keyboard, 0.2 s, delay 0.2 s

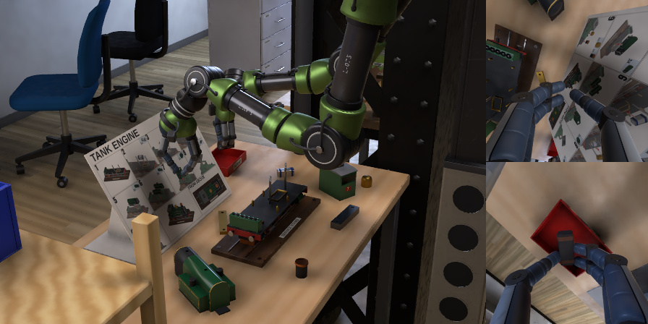R -76 824 1918, -5 99 13, 42 14 -90, 17, tips 0 -17 145, 12 17 147, -12 17 146. L -165 713 1502, 0 100 0, -98 0 20, 7, tips 0 13 145, 12 -12 147, -12 -12 147. Base. Camera 1756, -1 42 91, 100 2 0

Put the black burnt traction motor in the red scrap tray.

R> a1 f17 x15 middle 0 -1 -1
